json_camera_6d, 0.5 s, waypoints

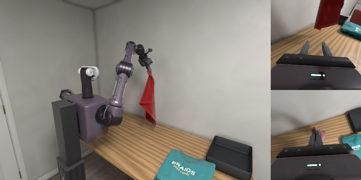R 120 -171 1202, 41 66 63, 65 28 -71, 3. L -138 225 1413, 94 33 6, -2 24 -97, 44. Base. Camera 779, 0 -97 -24
{"right": {"position": [0.120, -0.171, 1.202], "rotation": [0.644, -0.699, 0.311, 0.648, 0.282, -0.708], "gripper": 0.003}, "left": {"position": [-0.138, 0.225, 1.413], "rotation": [0.339, -0.912, -0.232, -0.025, 0.238, -0.971], "gripper": 0.044}, "base": [0.000, 0.000, 0.000]}

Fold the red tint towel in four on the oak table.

{"right": {"position": [0.120, -0.171, 1.202], "rotation": [0.645, -0.699, 0.308, 0.646, 0.284, -0.708], "gripper": 0.001}, "left": {"position": [-0.138, 0.225, 1.413], "rotation": [0.339, -0.912, -0.232, -0.025, 0.238, -0.971], "gripper": 0.044}, "base": [0.000, 0.000, 0.000]}
